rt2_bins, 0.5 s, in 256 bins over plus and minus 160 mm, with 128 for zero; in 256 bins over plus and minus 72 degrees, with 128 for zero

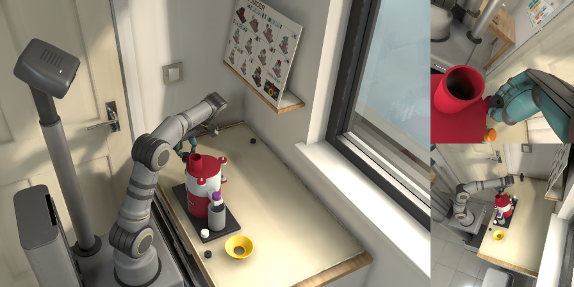R 337 238 239, 0 -3 -100, -93 37 -1, 20, tips 14 23 104, 18 56 106, 4 55 105. Base. Camera -70 -818 1177, 35 70 -62, 90 -45 0

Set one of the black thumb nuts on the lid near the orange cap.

0 126 128 126 130 128 33 241 129 131 127 128 126 128 128 127 128 128 128 128
